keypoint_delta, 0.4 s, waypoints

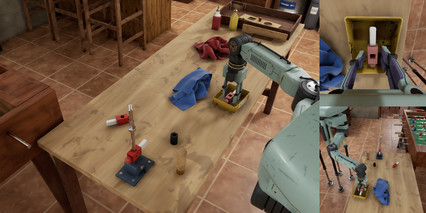R 307 769 997, 0 100 0, 77 0 -63, 42. Base. Camera 806, 0 64 77, 100 0 0

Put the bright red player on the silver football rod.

R476427493492500511507500489 B500500500
